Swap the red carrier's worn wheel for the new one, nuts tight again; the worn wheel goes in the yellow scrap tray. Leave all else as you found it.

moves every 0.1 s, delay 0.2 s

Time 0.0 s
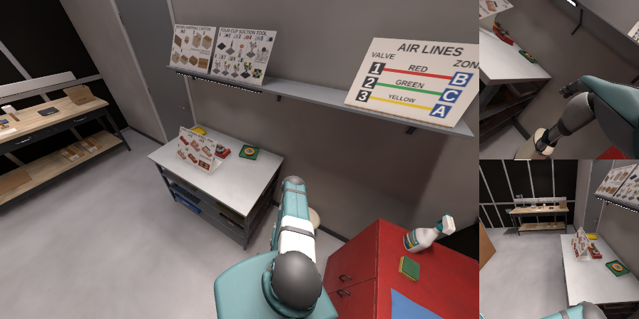C544 R550734339510588546528453583096t515488623i521606624m504606625e557638350

hold
R493495504498497500500
R481488511496491501500
R471482517494487501500
R466478519493485501500
R463475518492485500500
R461474518491485500500
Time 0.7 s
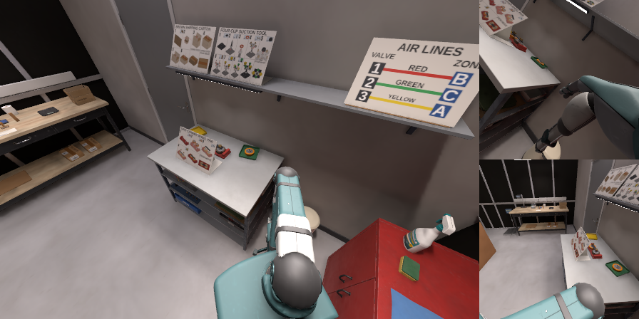C544 R541728344503591541516459590096t515488623i521606624m504606625e548628353

R460474517491485500500
R458473516491485499500
R457472515490486499500
R457472513490486498500
R457471510490486498500
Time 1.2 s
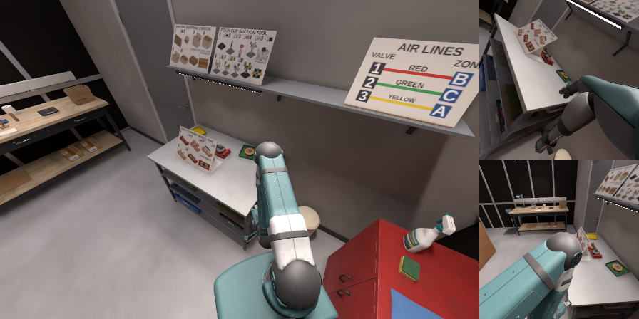C544 R519714353495597525489475596096t515488623i521606624m504606625e526594351

R457469507490487497500
R456469504490487497500
R456469502490488496500
R456469500490488496500
R456469498490488495500
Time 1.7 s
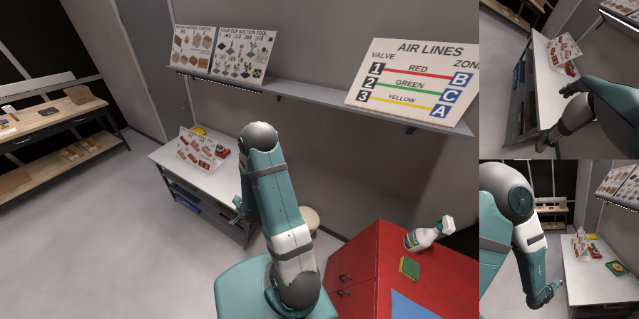C544 R496698357497600506465494593096t515488623i521606624m504606625e513562329

R457469495490488495500
R459470492491489495500
R463473490492490495500
R469478490493492496500
R479486493496495497500
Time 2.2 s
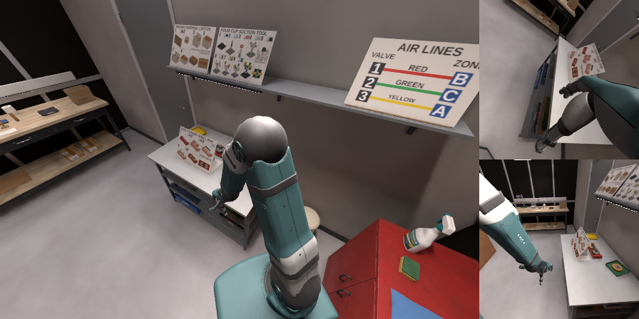C544 R475681354507599489446513583096t515488623i521606624m504606625e510546308

R490495497498498499500
R497499499
R500500499500500500500
hold
B500500503
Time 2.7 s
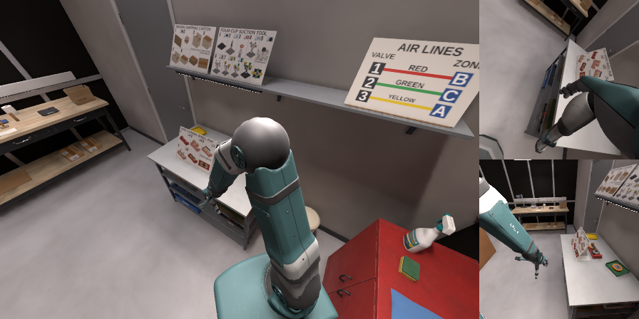C544 R468676351512598484441520578096t515488623i521606624m504606625e510544302

B500500512
B500500525
R499500499 B500500537
B500500548
B500500557
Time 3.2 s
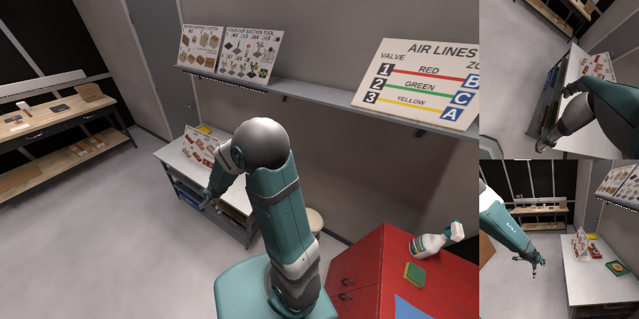C544 R468676351512598484441520578096t515488623i521606624m504606625e510544302

R500500500 B500500564
B500500570
B500500574
B500500577
R500500499500499500500 B500500577
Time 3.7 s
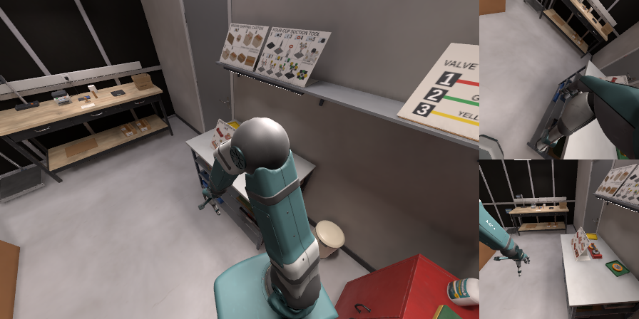C544 R468676351512598484441520578096t515488623i521606624m504606625e511544303

B500500575
R500500500500500500500 B500500570
B500500564
B500500557
B500500548
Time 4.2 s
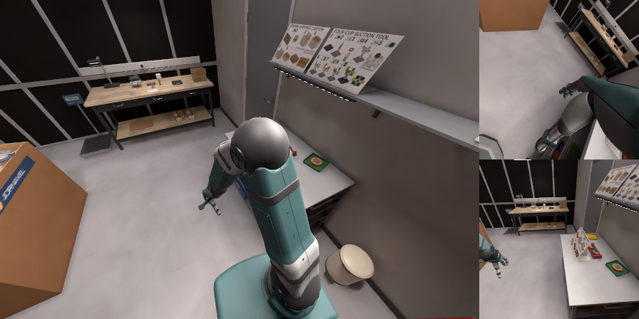C544 R468676351512598484440520578096t515488623i521606624m504606625e511544303

B500500538
B500500526
R501500501 B500500514
B501500504
B506500500
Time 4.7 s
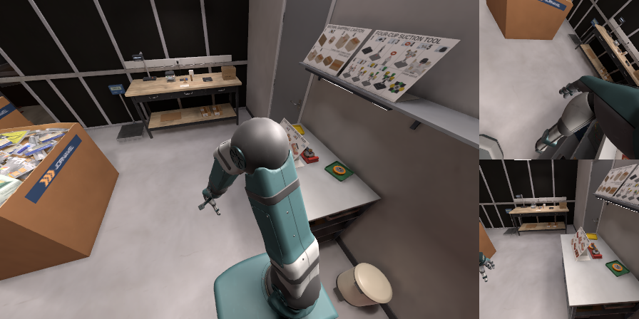C544 R468676351512598484440520578096t515488623i521606624m504606625e510544303

B512500499
B519500499
B525500499
B531500500
B537500500
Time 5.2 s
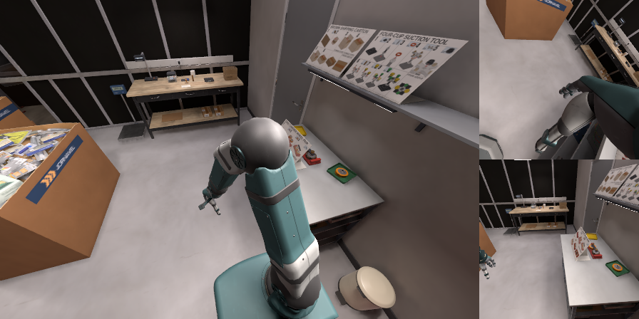C544 R468676351512598484440520578096t515488623i521606624m504606625e510544301

B543500500
B547500500
B552500500
B557500501
B561500501
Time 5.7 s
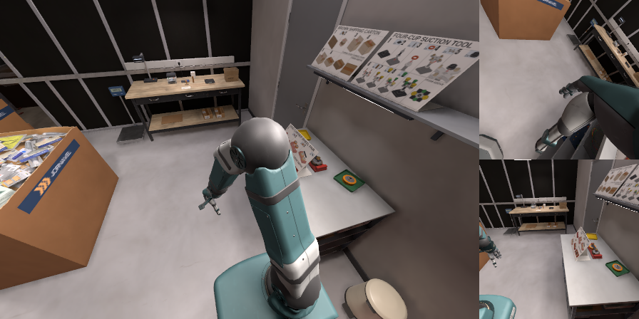C544 R468676351512598484440520578096t515488623i521606624m504606625e510544300

B564500500
B566500500
B569500500
B571500500
B572500500
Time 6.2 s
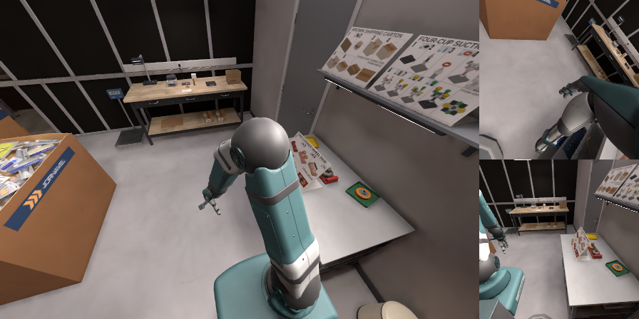C544 R468676351512598484440520578096t515488623i521606624m504606625e510544302

B572500501
B572500501
B572500501
B571500500
B570500500
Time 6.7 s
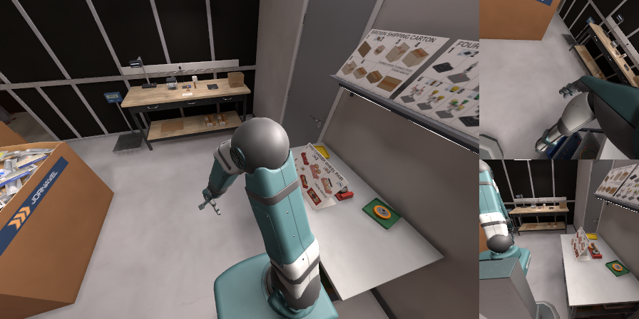C544 R468676351512598484440520578096t515488623i521606624m504606625e511544299

B568500500
B564500500
B560500500
B557500500
B553500501
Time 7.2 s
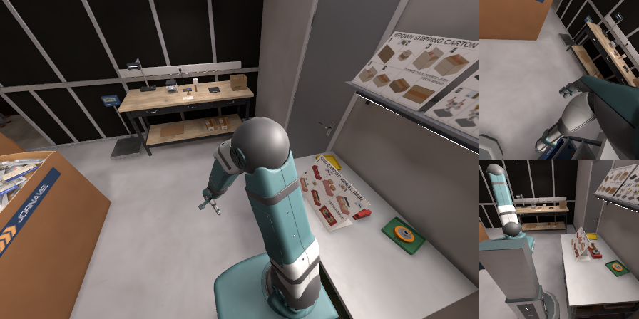C544 R468676351512598484440520578096t515488623i521606624m504606625e511544299

B548500501
B543500500
B537500500
B531500500
B525500500
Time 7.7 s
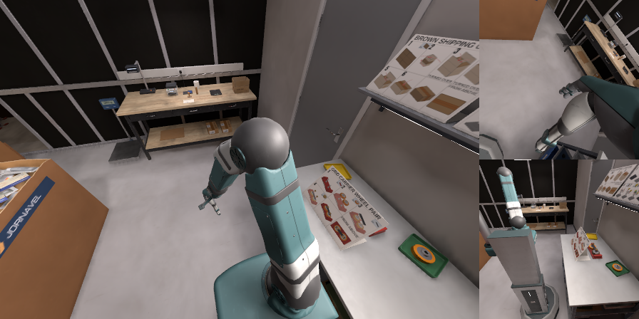C544 R468676351512598484440520578096t515488623i521606624m504606625e510544300

B520500500
B513500500
B506500500
B502500498
B501500493
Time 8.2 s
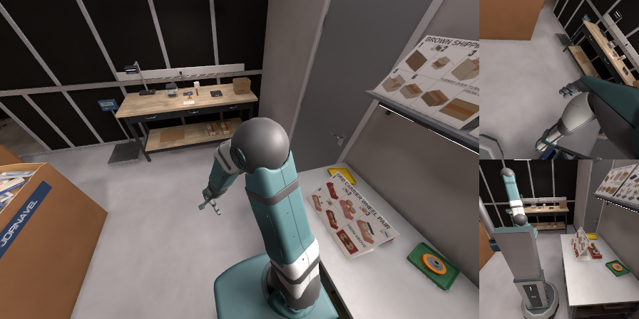C544 R468676351512598484440520578096t515488623i521606624m504606625e510544301

B501500486
B502500479
R501500501 B503500473
B504500466
R501500500500501500500 B505500460
